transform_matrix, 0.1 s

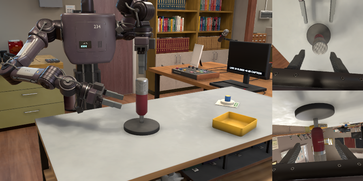R 594 27 914, 32 90 -30, -94 34 3, 90. L 633 110 1044, 0 0 -100, -89 47 1, 66. Base. Camera 1501 -214 1212, -91 31 -26, 32 95 0
right matrix: -0.128 -0.939 0.318 0.594 -0.269 0.341 0.901 0.027 -0.955 0.030 -0.296 0.914; gripper: 0.090
left matrix: -0.465 -0.885 -0.005 0.633 -0.885 0.465 0.002 0.110 0.000 0.005 -1.000 1.044; gripper: 0.066
base: 0.000 0.000 0.000

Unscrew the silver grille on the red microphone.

right matrix: -0.089 -0.943 0.321 0.607 -0.251 0.333 0.909 0.037 -0.964 0.001 -0.266 0.918
left matrix: -0.461 -0.887 -0.005 0.633 -0.887 0.461 0.002 0.110 0.000 0.006 -1.000 1.045
